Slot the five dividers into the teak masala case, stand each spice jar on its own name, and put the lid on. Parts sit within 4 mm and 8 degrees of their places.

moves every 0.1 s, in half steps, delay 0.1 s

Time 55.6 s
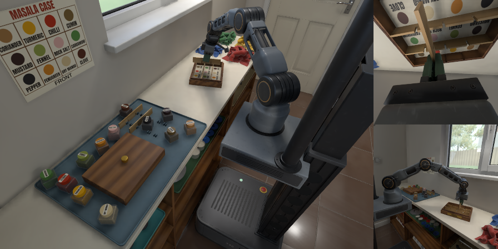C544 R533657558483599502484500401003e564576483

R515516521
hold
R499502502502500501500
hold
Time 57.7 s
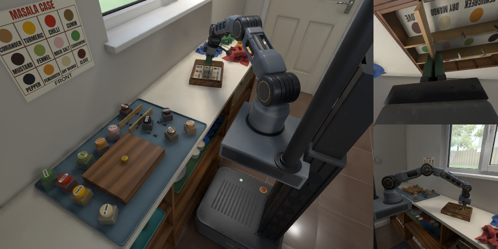C544 R535662562485599503483500401003e564581485

R501494498
R501492498
hold
R501502498
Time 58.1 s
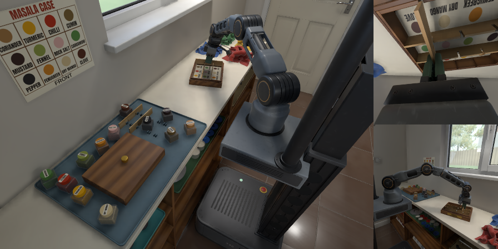C544 R535661562483599503483500401003e565580485

R500508500
hold
R501504502
R501504504
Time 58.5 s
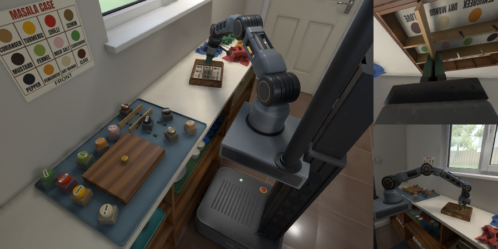C544 R535662561483599503483500402003e565580485

R501506504
hold
R501502498
hold
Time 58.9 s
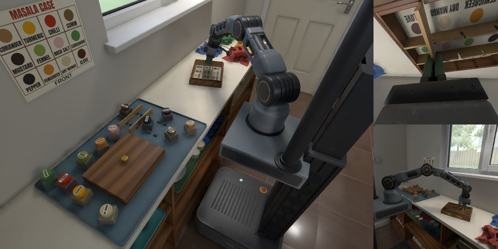C544 R535663562483599502483499401003e565581485

R498502499
R498502499
hold
hold
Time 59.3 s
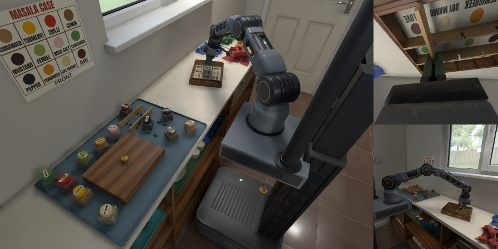C544 R535663562483599503483500401003e564581485

hold
R500508500
R502514501
R502518501
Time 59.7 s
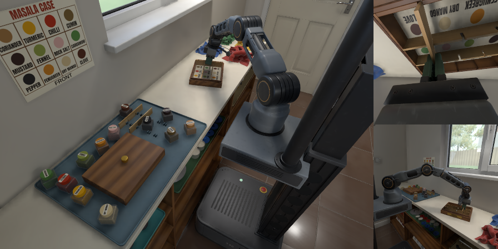C544 R535664562483599503483500401003e564581485

R499514502
R498512499
R500510500
hold
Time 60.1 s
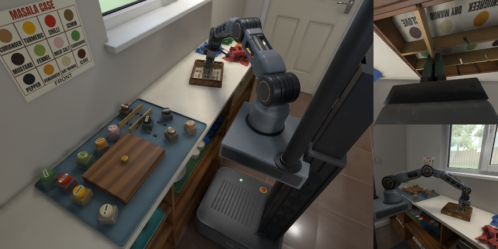C544 R535667562483599503483500401003e564583486

R500502500
hold
hold
R500508500
R500516500
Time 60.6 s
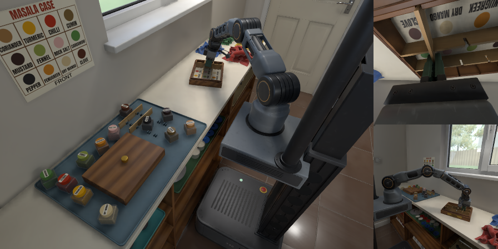C544 R535668562483599503483500401003e564584486

R500516500
R500512500501500498511
R500506500
R500502500500500500500
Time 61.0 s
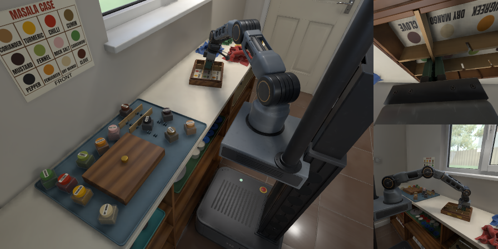C544 R536671562484599503483500401003e564585486

R500502500
hold
hold
R500494500
R500484500
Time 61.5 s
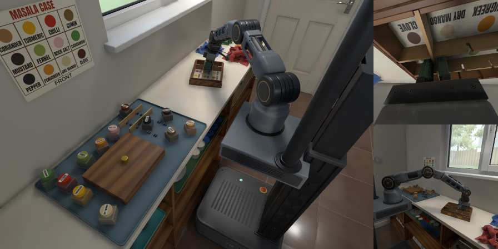C544 R535671562484599503483500401014e564585486

R500470500
R499460498
R492452490500496500500
R486450477500492500500
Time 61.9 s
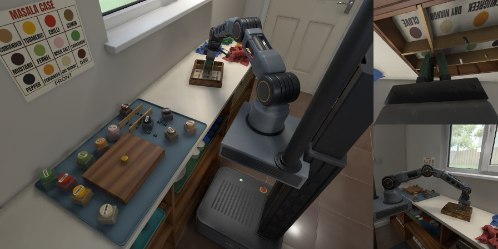C544 R535666562484599503483500402014e564582485

R469456456500486500500
R452468433500478500500
R434478409498470499500
R425484394500466500500
